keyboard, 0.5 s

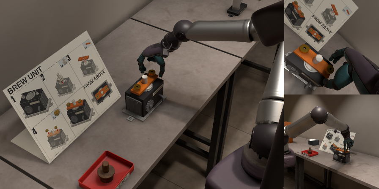R 33 1030 1306, 0 100 0, -90 0 44, 56, tips 15 11 124, 24 82 126, 7 82 125, -10 41 64, -22 39 57. Base. Camera 1167, 0 66 75, 100 0 0

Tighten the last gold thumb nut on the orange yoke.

> a8 r2 w28 x1 ring 0 0 1 little 0 0 2
